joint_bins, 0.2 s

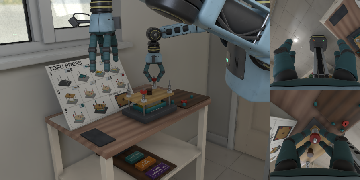R joints 52 96 -60 109 -89 82 14, 375 -467 147, 0 0 -100, -100 -1 0, 21, tips 19 -18 130, 19 19 131, -19 19 131, -19 -19 131. L joints 118 24 -98 80 -66 98 -34, 495 86 347, 0 0 -100, 0 -100 0, 112, tips 19 66 131, 19 -66 131, -19 -66 131, -19 66 131. Torso joints 688. Base. Camera 335 778 489, 11 -95 -31, -99 -10 -3

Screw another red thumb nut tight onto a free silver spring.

125 128 130 129 128 128 44 49 128 128 128 128 128 128 128 128 128 128 128 128 128 128 128 128 128 128 128 255 128 128 128 128 128 128 128 128 128 128 128 128 128 128 128 128
